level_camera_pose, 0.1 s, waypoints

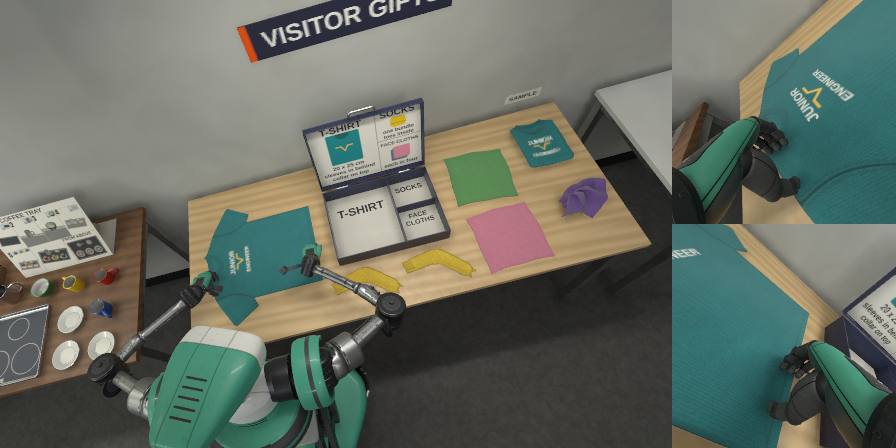R -331 1450 607, 0 100 0, -19 0 98, 50, tips 15 14 124, 21 79 126, 4 79 125, -12 80 122, -28 82 109. L -740 1448 518, 0 100 0, 21 0 -98, 50, tips 15 -14 124, 21 -80 125, 4 -79 125, -12 -80 122, -28 -82 109. Base. Camera 2270, -14 87 47, 99 16 0
R417863402500600500481500598050t500500500i500500500m500500500r500500500l500500500 L315862380500600500521500402050t500500500i500500500m500500500r500500500l500500500 B500500500

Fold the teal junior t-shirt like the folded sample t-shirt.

R417863402500600500481500598049l500501500 L315863380500600500520500402050i500500499 B501500500
